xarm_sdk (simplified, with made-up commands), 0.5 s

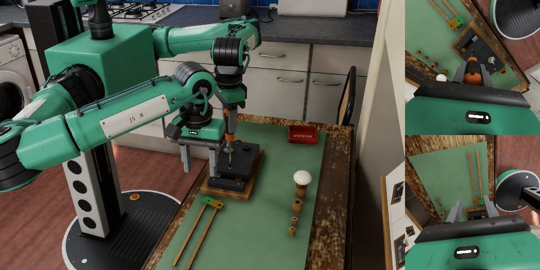R 518 -371 972, 1 0 -100, -100 -3 -1, 50. L 518 -142 959, 0 0 -100, -60 80 0, 31. Base. Camera 785 -1013 1469, -32 80 -51, 94 35 -5
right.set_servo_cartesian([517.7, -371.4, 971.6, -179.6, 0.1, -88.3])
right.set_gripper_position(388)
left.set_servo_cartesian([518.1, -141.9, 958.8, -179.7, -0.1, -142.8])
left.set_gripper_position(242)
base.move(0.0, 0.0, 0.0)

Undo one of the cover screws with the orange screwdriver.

right.set_servo_cartesian([517.7, -371.7, 971.3, -179.6, 0.1, -88.3])
left.set_servo_cartesian([519.2, -141.7, 954.9, -179.9, 0.0, -74.4])
left.set_gripper_position(0)
base.move(-0.1, 0.0, 0.0)
